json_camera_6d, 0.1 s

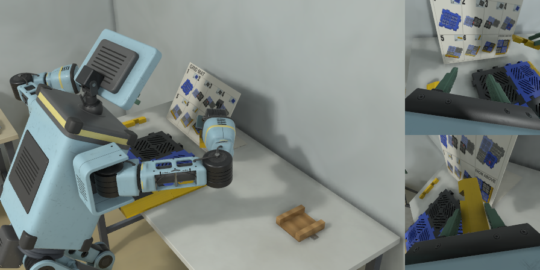R 16 -22 2022, -15 19 97, 98 18 12, 54. L -294 -165 2222, 83 42 38, 13 51 -85, 66. Base. Camera 1978, -3 -86 -51
{"right": {"position": [0.016, -0.022, 2.022], "rotation": [0.152, -0.964, 0.217, 0.977, 0.181, 0.116], "gripper": 0.054}, "left": {"position": [-0.294, -0.165, 2.222], "rotation": [0.547, -0.753, -0.366, 0.131, 0.509, -0.851], "gripper": 0.066}, "base": [0.000, 0.000, 0.000]}

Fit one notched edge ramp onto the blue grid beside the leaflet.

{"right": {"position": [0.009, -0.006, 2.038], "rotation": [0.024, -0.973, 0.229, 0.963, 0.084, 0.257], "gripper": 0.049}, "left": {"position": [-0.294, -0.165, 2.222], "rotation": [0.547, -0.753, -0.366, 0.131, 0.509, -0.851], "gripper": 0.066}, "base": [0.000, 0.000, 0.000]}
